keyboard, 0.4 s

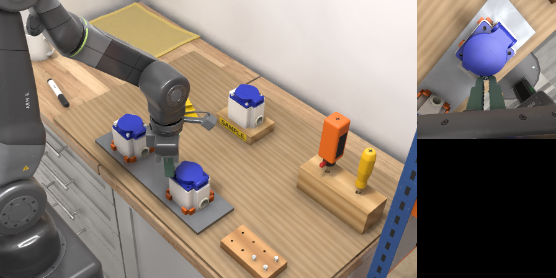R -77 880 878, 0 100 0, 0 0 -100, 7. Base. Camera 991, 1 67 74, 100 -1 0

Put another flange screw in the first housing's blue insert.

> z15
